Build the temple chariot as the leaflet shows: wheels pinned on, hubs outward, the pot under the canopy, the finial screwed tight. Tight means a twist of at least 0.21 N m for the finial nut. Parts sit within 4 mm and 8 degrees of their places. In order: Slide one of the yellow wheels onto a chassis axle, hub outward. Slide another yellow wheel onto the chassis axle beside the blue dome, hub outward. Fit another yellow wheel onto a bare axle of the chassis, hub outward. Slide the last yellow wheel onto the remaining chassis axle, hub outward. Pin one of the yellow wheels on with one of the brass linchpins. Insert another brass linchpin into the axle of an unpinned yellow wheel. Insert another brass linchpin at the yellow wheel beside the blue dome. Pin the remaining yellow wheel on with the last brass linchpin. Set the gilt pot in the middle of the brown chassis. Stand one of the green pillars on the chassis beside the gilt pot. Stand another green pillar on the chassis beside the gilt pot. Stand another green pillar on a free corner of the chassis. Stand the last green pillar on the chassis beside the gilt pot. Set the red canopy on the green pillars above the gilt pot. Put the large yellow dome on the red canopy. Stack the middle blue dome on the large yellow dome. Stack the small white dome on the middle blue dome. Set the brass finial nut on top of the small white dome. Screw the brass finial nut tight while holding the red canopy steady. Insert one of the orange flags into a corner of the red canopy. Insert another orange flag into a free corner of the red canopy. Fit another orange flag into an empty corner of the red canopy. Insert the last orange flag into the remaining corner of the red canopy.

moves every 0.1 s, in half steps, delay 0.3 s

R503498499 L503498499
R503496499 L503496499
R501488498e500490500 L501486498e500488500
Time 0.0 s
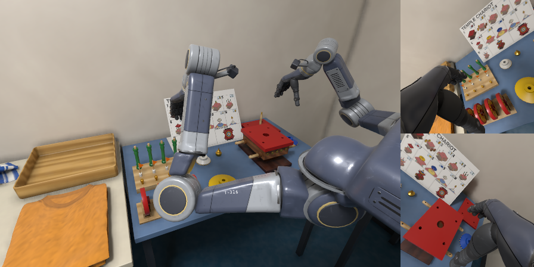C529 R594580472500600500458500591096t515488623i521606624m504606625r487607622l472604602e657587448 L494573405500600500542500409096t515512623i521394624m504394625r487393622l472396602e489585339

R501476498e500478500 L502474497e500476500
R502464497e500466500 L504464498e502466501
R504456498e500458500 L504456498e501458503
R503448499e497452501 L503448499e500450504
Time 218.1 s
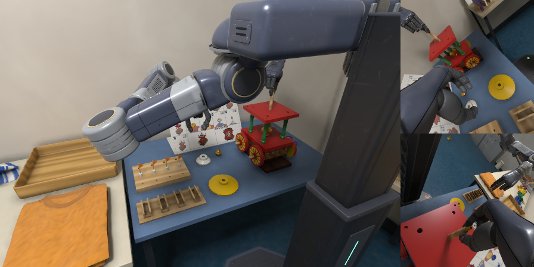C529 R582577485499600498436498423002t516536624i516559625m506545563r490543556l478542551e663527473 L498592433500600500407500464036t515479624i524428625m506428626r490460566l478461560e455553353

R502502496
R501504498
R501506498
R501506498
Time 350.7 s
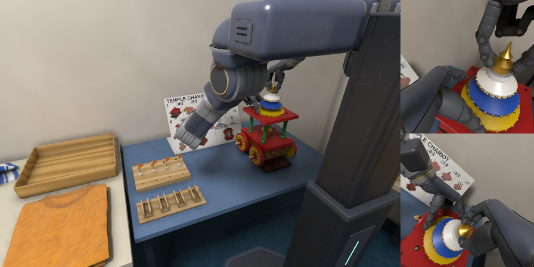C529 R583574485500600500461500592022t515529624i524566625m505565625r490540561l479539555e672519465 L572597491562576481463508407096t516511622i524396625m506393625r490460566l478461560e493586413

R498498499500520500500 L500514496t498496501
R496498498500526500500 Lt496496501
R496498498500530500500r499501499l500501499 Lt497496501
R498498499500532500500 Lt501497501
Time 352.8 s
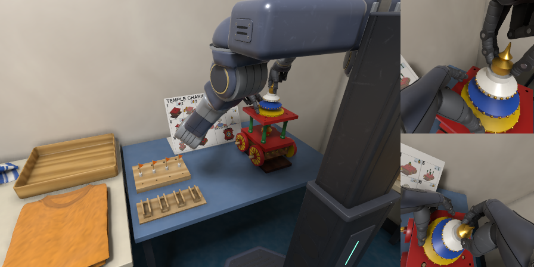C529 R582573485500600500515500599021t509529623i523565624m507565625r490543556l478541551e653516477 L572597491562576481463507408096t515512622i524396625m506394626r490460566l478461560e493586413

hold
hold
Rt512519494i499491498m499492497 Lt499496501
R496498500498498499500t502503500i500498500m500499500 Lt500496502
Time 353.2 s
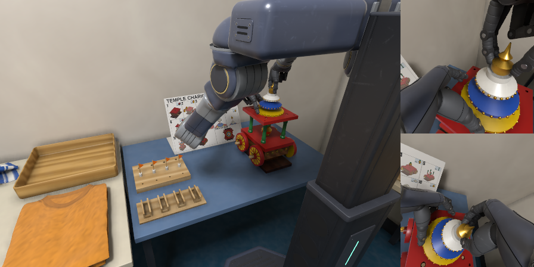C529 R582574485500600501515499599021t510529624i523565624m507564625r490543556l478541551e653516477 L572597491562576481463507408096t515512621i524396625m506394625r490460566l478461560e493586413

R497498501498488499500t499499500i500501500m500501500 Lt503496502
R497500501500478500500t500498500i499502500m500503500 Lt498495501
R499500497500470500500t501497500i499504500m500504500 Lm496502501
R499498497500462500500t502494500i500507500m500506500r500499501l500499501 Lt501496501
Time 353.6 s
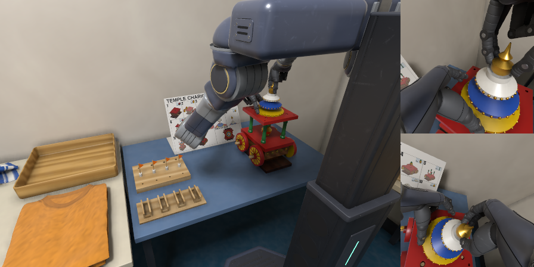C529 R582573485501600500512500599023t510528624i524566625m507565625r490543556l478541551e654516477 L572597491562576481463507408096t515512622i524396625m506394625r490460566l478461560e493586413

R500500500499446502500t504492500m500506500r500500503l501498503e566512456 Lt498496501
R502500501499436502500t504495500i500503500r500498506l500498505 Lt496496501
R503498499500456500500t503498500r500499503 Lt496496501
Rr500497504l500500502 Lt496496501
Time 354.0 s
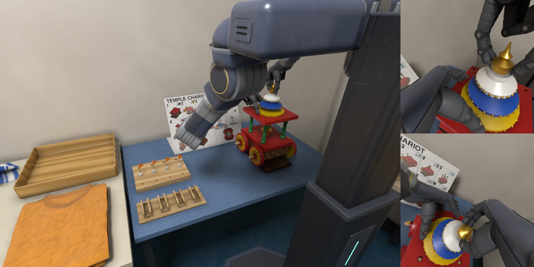C529 R582573485501600500486500599034t511523624i523572625m507570625r490543557l478541551e661517473 L572597491562576482463508407096t517511622i524396625m506393625r490460566l478461560e493586412

Rt501501500r500498504l501500502 Lt497496501
Lt499496501
Rt501504500i500497500m500496500r500501503l501500504 Lt501497501
Rt500505500i500496500 Lt497496501m496503502
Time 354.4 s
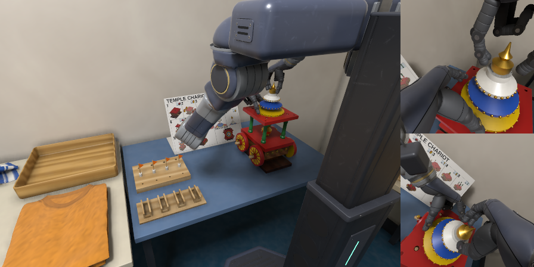C529 R582573485500600500461500592040t514519624i523573625m507573625r490540562l478539556e671520466 L572597491562576482463508407096t516512622i524396625m506393625r490460566l478461560e493586412

Rm500496500l500500502
Rt500504500i500496500m500496500 Lt500497501
Rt500503500m500496500 Lt496496501
Rt500501500i500496500m500496500 Lt498496500
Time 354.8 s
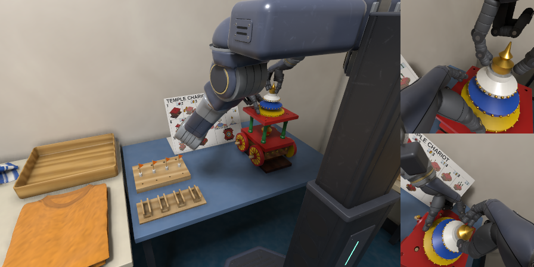C529 R582573485500600500462500592032t515523624i523570625m507570625r490540566l479539560e671520466 L572597491562576482463508407096t516512622i524396625m506393625r490460566l478461560e493586412

Rt500498500i500496500m500498500 Lt501497500m496503500
Rm500501500 Lt497496500
Rt500501500i500501500m500499500 Lt496496501
Rt501512498i500496499m499494498r500500499l500500499
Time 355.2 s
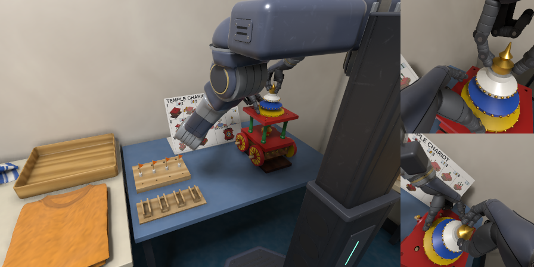C529 R582573485500600500462500592027t515524624i523566625m507567625r490540566l479539560e671520466 L572597491562576482463508407096t516512622i524396625m506393626r490460566l478461560e493586412

Rt502519495i499493498m499491497r500500497l501500497 Lt500496502
Rt501516496 Lt496496501
R500500500t501517496i499493498m500491497r500500497l501501497 Lt497496501
Rt502520494i499491497m500489496r500500497l501500497 Lt496496501
Rt502523493i499490497m500488495 Lt497496501
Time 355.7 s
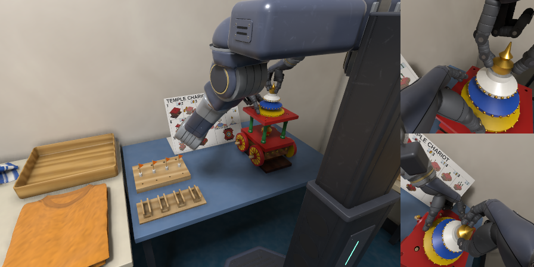C529 R582573485500600500461500592024t515526624i524565625m506566625r490540565l479539559e671520466 L572597491562576482463508407096t517512622i524396625m506394625r490460566l478461560e493586412

Rt502524492r500500497l500500498 Lt501497500
Rt502525492i498489497m499487495r500500497l500500498 Lt496496500
Rt502526492i498488497m499486495l500500498 Lt500497501m496504501
R501500498500502500500t503526491i498488496r499501498l500501498 Lt496496501
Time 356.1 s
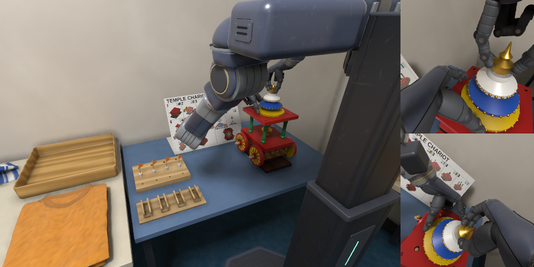C529 R582573485500600500461500592023t515527624i524564625m507565625r491540561l480539555e671520466 L572597491562576482463508407096t516512622i524396625m506393625r490460566l478461560e493586412

R501500498500512500500t503527490 Lt498496501
R501500498500524500500t503529490i498487496m499485494r500501498 Lt496496500
R500500500500530500500t504530489m499484493r500501499l500501499e468486524
R500500500500532500500 Lt498496501
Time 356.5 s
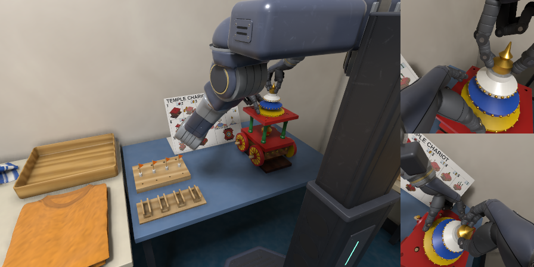C529 R582573485500600500463500593023t515527624i524563625m506565625r490541558l479540552e671520466 L572597491562576482463508407096t517512622i524396625m506393625r490460566l478461560e493586412

R501500498500532500500t507530489r500501499l500501499 Lt498496501
R503500499500528500500
R503500499498518499500
Rt512530489i497488495r499501500
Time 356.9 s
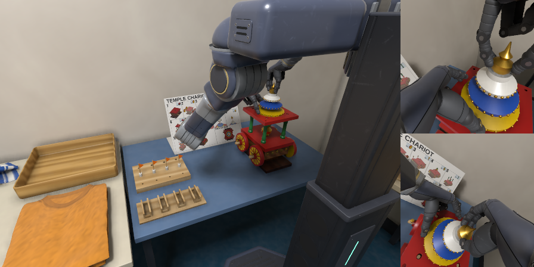C529 R582573485500600501484499599022t510527624i524562625m506566625r490542557l478541551e665518470 L572597491562576482463508407096t517511622i524396625m506393625r490460566l478461560e493586412

hold
hold
R501500498500514500500t513530489 Lm496505502
R500500500500524500500e470490516
R500500500498528499500t515530489m499482492
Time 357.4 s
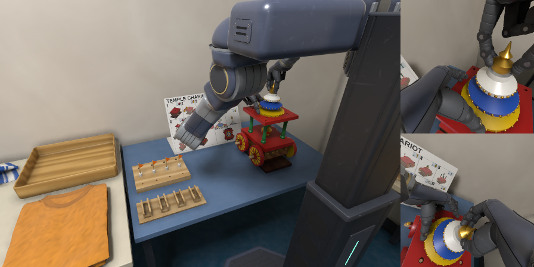C529 R582573485500600500495500600022t509528624i525562625m506566625r490543556l478542551e661517473 L572597491562576482463508407096t517511622i524396625m506393625r490460566l478461560e493586412

R500498500498528499500
R501498498498518499500 Lm496506501
Rt517530488i496487495
hold
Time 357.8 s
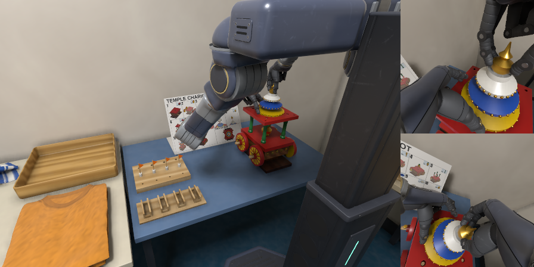C529 R582573485500600500508500600021t509528624i525562624m506566625r490543556l478542551e656516476 L572597491562576482463508407096t516511622i524396625m507393626r490460566l478461560e494586412

Lm495505500
Rt514523493i497490497m500487495
R501500498500500500500t505508498i499496499m500495498
R503500499500498500500t499499500i500501500m500501500 Lm495506501
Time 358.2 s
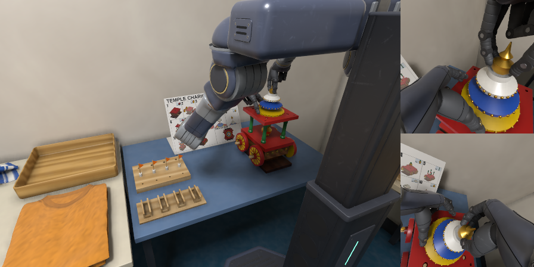C529 R582573485500600500515500599021t510528624i525562624m506566625r490543556l478542551e653516477 L572597491562576482463508408096t516511622i524396625m507393626r490460566l478461560e494586412

R503500499500488500500t499498500i500502500m500502500
R503500499500478500500t500497500i500503500m500503500
R503498499500470500500t500497500i500503500m500504500
R503498499500462500500t503494500i499508500m500506500r500499502l500499504e545504471
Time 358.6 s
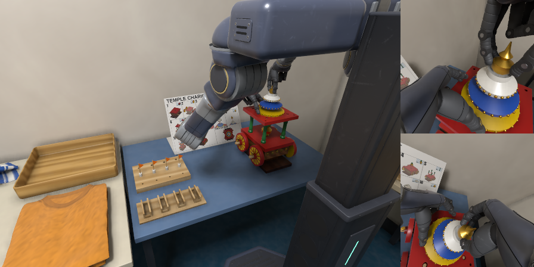C529 R582573485500600500514500599024t510526624i526564625m506567626r490543556l478542551e654516477 L572597491562576482463508408096t517511622i524396625m506393625r490460566l478461560e494586412

R502500501500446500500t504495500r500498506l500499503
R500500500500436500500t504497500i498505500r500499504l501498505e575518447
R500498500502458501500l500500503
R500498500501486503500t502500501r500500502l500500503
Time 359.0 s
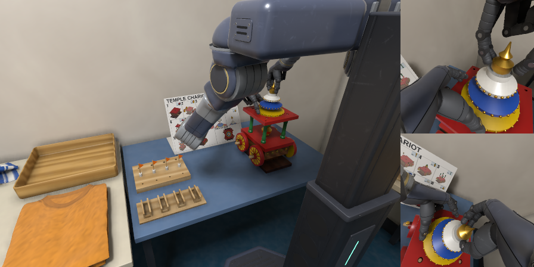C529 R582573485500600500491500600033t510522624i526568625m506571626r490542557l478541551e662517472 L572597491562576482463508407096t517512622i524396625m506393625r490460566l478461560e494586412

R498500499499498502500l500500503
Rt501501500r500500502l500500502 Lm496506502
Rt500505500i500497501m500495500r500499504l501499502
Rt500506500i500496501m500494500
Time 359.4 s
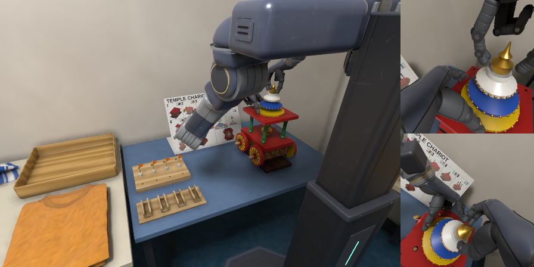C529 R583573485500600501462499592040t514519624i524573625m506574626r490541561l478540556e672520465 L572597491562576482463508407096t516512621i524396625m506394625r490460566l478461560e493586412

Ri500495500m500494500l501499501
Rt500505500i500493500m500494500
Rt500499500i500493500m500494500
Ri500494500m500494500
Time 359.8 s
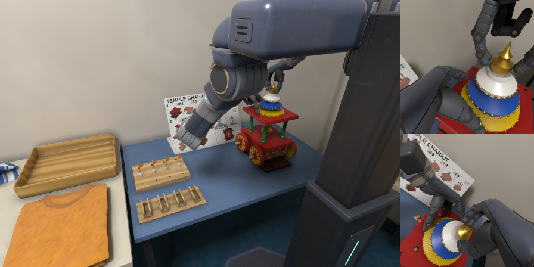C529 R582573485500600500461500592033t515523625i524571626m506570626r490540565l478539559e672520465 L572597491562576482463508407096t516512621i524396625m506394625r490460566l478461560e494586412

Rt501507499i500497499m500497499
Rt502521494i499493497m500493496r500501498l500500498 Lm496506501
Rt503532489i498488495m499489494r500500497l501500497
Rt503533488i498486495m499486493
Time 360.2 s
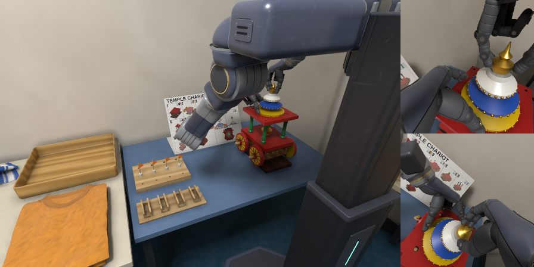C529 R582573485500600500461500592027t515523625i524565626m506564626r490540566l479539560e672520465 L572597491562576482463508407096t516512621i524396625m506394625r490460566l478461560e494586412

Ri498485495r500500497l501501497
Rr500500497
Rl500500498
Rr500500497l500500498
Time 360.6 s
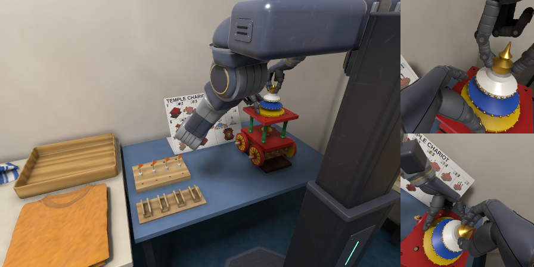C529 R582573485500600500461500592023t515527624i524564625m506564625r490540564l479539557e672520465 L572597491562576482463508407096t516512622i524396625m506394625r490460566l478461560e494586412

Lm497506501
Rr500501497l500501498
R500498500500502500500
R501498498500512500500
R499500497500524500500r500501498l500501499
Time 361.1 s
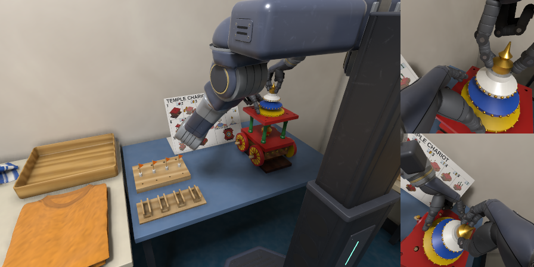C529 R582573485500600500461500592023t515527624i525564625m506564625r490540559l479540553e672520465 L572597491562576482463508407096t517512622i524396625m506394625r490460566l478461560e493586412

R498500499501530498500 Lt496496501
R498498499501532498500 Lt498496501
R499498497500532500500t507531488m499484493r500502499l500501499e463486526
R501498498500528500500
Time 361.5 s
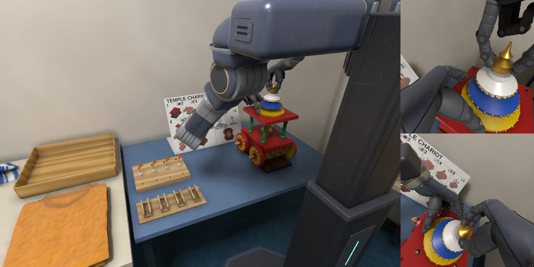C529 R582574485500600500473500596022t513527624i525563625m506565625r490541557l478541552e669519467 L572597491562576482463508407096t517512622i524396625m507394625r490460566l478461560e493586412

R501498498500518500500t511530489m499483493
Lm496506501
Rt513530489i496487495
hold
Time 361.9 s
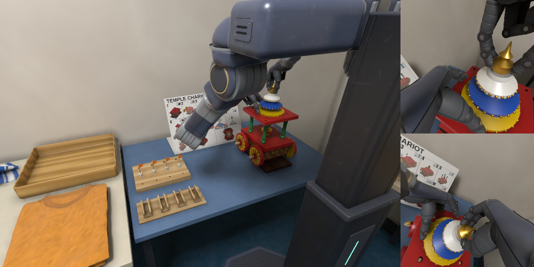C529 R582574485500600500492500600021t509528623i525562625m506565625r490543556l478542551e661517473 L572597491562576482463508407096t517512622i524396625m507394625r490460566l478461560e494586412

hold
Rt514530489i496486495
Lm495506501
R500496500498502499500t515531488
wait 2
Rt516531488
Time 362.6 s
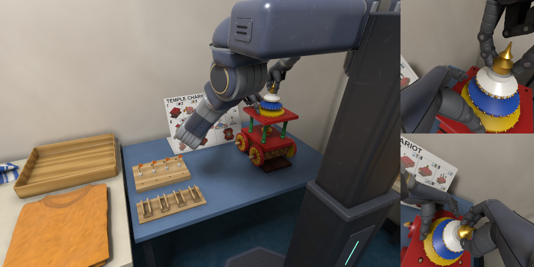C529 R582574485500600501494499600021t510528624i525562625m506565625r490543556l478542551e661517473 L572597491562576482463508407096t516512621i524396625m507394625r490460566l478461560e493586412

hold
R501496498500508500500
R499496497500520500500
R498498499501528498500t515531488i496484494
R498498499501530498500 Lt497496501
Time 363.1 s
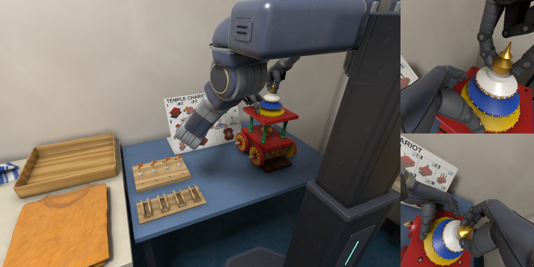C529 R582573485500600500495500600022t512528624i525563625m506565625r490543556l478542551e661517473 L572597491562576481463508408096t516512621i524396625m506394625r490460566l478461560e493586412

R500496500500524500500e470492512
Lt501496501
Lt497496501
Lt498496501m495506502
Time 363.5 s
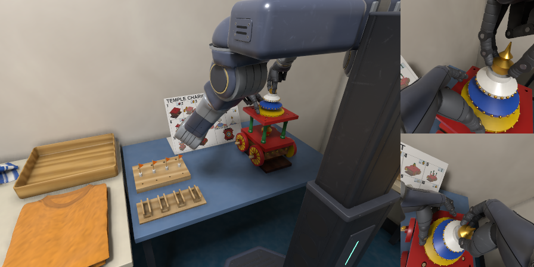C529 R582573485500600501511499599022t513527624i525562625m506566626r490543556l478542551e654517477 L572597491562576481463508408096t516512621i524396625m506394625r490460566l478461560e493586412

R501498498 Lt496496501
R501498498500502500500t508517496i497493498m500491497 Lt497496501
R503498499500500500500t499500500i500499500m500499500 Lt499496501
R503498499500494500500t500498500i500501500m500501500 Lt497496501
R503498499500484500500t501498500i500503500m500502500 Lt497496501
R503498499500474500500t501497500i500504500m500504500 Lt501497501m496505501
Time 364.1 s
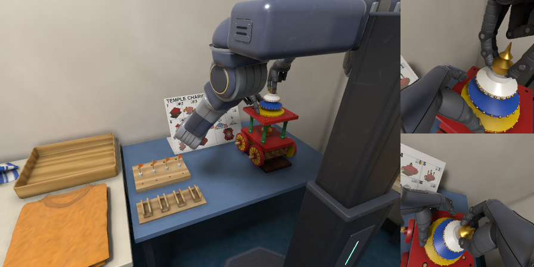C529 R582573485500600500515500599022t513527624i525562625m506566626r490543556l478542551e653516477 L572597491562576481463508408096t515511622i524396625m506394626r490460566l478461560e493586412

R504500500500466500500t501494500i500509500m500508500r500499502l500499501 Lt498496501
R503500499498454499500t502494500i499509500m500506500r500496504l501497503e557508465 Lt496496501
R503500499498438499500t502497500m500503499r500499505l501497504 Lt496496501
R500500500499444502500r500499503l501499505 Lt499496501m496505500
